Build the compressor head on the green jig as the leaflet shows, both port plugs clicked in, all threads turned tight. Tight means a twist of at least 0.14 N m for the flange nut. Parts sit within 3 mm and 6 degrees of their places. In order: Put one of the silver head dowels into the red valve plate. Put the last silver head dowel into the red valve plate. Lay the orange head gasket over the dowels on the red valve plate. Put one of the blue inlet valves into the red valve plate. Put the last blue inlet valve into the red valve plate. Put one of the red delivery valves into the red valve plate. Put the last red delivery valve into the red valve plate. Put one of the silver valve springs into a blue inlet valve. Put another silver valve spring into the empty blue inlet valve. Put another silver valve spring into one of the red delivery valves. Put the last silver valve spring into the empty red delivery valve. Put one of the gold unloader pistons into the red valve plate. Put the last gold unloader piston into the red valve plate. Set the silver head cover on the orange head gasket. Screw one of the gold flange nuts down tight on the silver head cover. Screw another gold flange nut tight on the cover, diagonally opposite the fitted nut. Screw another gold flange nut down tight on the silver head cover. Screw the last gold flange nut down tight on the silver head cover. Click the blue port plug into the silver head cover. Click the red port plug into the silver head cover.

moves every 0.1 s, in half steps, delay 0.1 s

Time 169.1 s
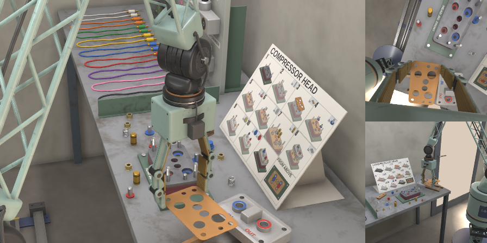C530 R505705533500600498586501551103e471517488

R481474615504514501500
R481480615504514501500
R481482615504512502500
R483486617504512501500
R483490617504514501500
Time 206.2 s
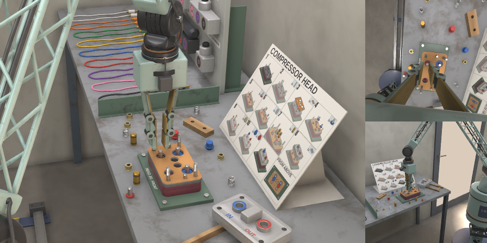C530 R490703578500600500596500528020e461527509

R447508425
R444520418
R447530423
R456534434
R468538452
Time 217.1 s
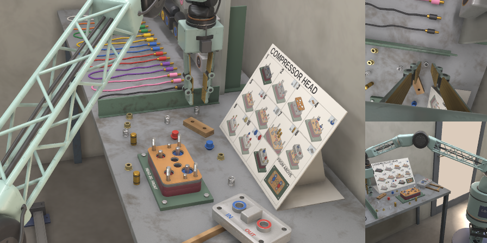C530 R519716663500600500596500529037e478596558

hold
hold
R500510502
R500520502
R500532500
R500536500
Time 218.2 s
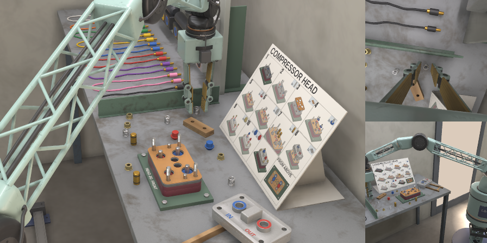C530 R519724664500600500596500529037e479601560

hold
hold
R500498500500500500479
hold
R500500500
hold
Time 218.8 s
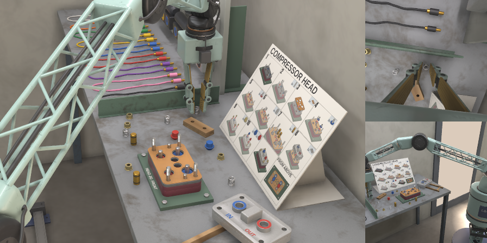C530 R519724664500600500596500529018e479601560

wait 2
R500484498
R499466494
R495436475
R490422452
R487416430
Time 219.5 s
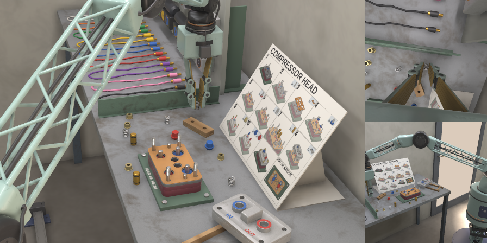C530 R518716661500600500596500529018e477588555

R483428413
R480442403
R479448398
R479454396
R477460394
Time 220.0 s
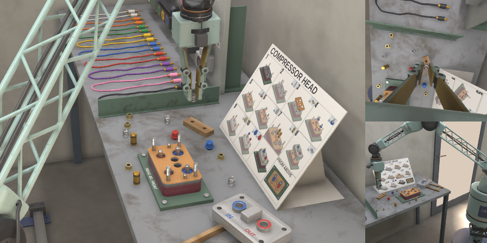C530 R514699637501600502596499529018e473557537

R478464392
R478468390
R480474391
R478480388
R478492390
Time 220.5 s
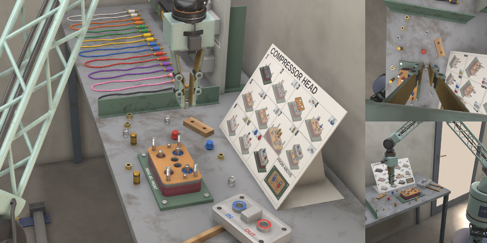C530 R508691609501600502596499529018e468536517

R477506394
R481528411
R486548436
R494564465
R498562488
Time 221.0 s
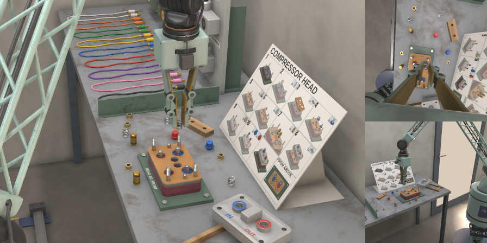C530 R504697587500600502596499529018e468530510

R500546498
R500528500
R500512500
hold
hold
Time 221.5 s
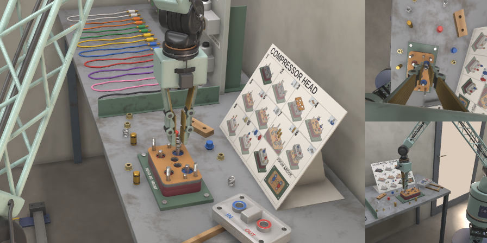C530 R504706586500600500596500529018e470534514

hold
hold
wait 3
R500504498
R500508498
R500510500
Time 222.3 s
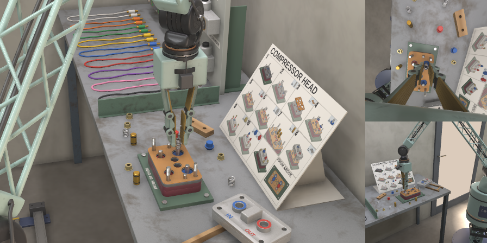C530 R504706586500600500596500529018e470534515

R500510500
R500512500
R500512500
R500512500
R500512500
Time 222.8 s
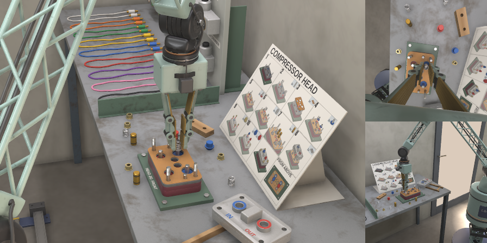C530 R504709586500600500596500529018e470536516

R500514500
R500512500
R500512500
R500508500
hold
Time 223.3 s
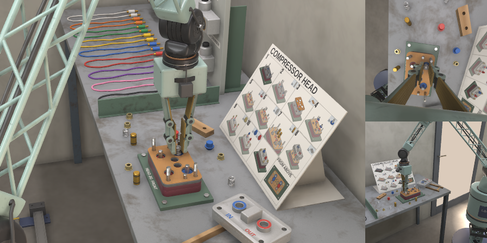C530 R504712586500600500596500529018e471537518

hold
R500502500500502500508
hold
R500500500500500500500
hold
R500496500
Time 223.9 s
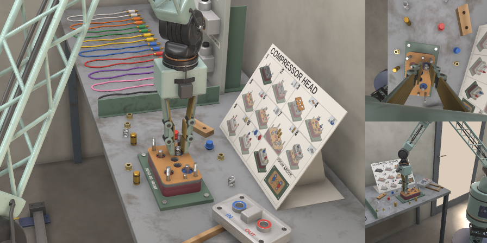C530 R504713586500600500596500529026e471537518

R500484500
R502468498500500500511
R511454493
R528450487
R556464473
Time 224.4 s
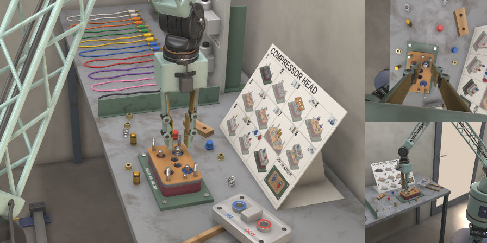C530 R505706585500600500596500529037e471533513

R584484458
R599508450
R601518451
R595530454
R584538458
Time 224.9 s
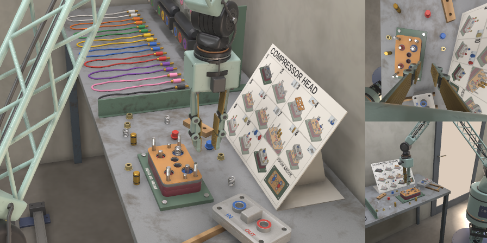C530 R527704574499600500596501529037e485534506

R563544468
R541548479
R519540492
R506526497
R498512500
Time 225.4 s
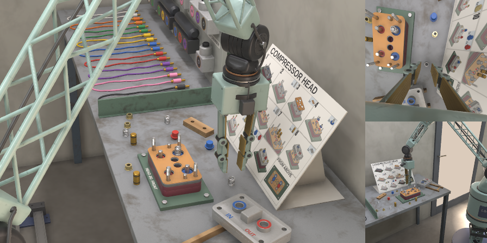C530 R539715568499600500596501529037e494541508

hold
hold
hold
hold
hold
hold
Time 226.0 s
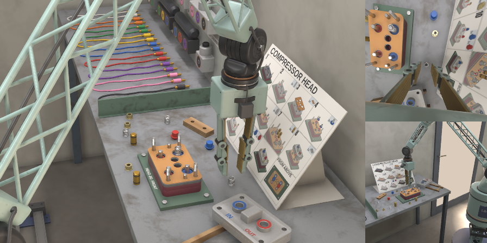C530 R539716568500600500596500529037e493541508

R500508500
R502518498
R502532498
R500536500
R500532500
R500520500
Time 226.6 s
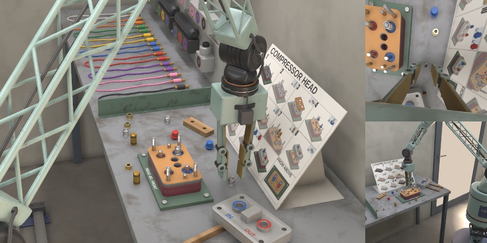C530 R539722568500600500596500529037e496545512

R500508500
R500504500
hold
hold
R500500500500500500479
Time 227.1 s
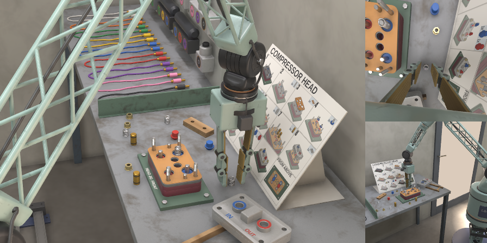C530 R540724568500600500596500529037e496545512

hold
hold
hold
hold
hold
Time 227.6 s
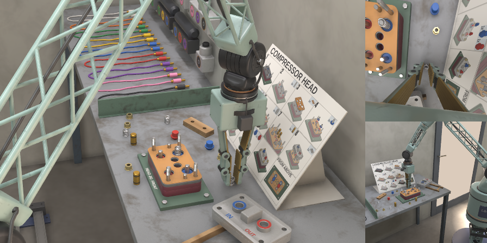C530 R540724568500600500596500529018e496545512

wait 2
R498486500
R498468500
R490442499
R480424499
R462414497
R446416493
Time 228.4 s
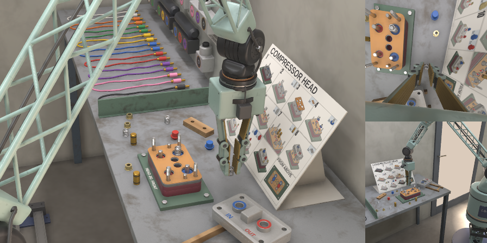C530 R536711568500600500596500529018e489536505

R430428493
R420440492
R422458494
R426476493
R440506494
